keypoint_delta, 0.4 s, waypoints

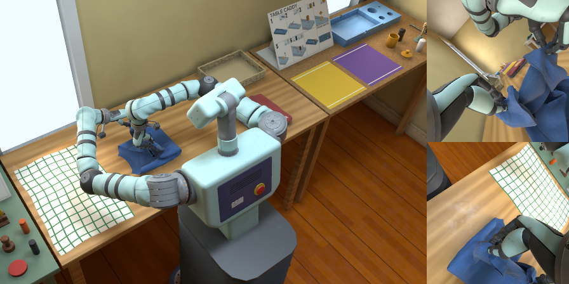R -176 1354 1230, 50 78 37, -63 62 -47, 1, tips 12 27 105, 18 41 105, 4 41 105. L -264 1354 1346, 43 86 26, -74 50 -44, 1, tips 11 -29 105, 17 -42 105, 4 -43 107. Base. Camera 1491, 4 73 68, 100 -6 0

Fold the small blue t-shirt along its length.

R503499502497504497502498501t502518494i499491496m500496498 L503499502502498501496503497t502481493i499511495m500508496 B500498500
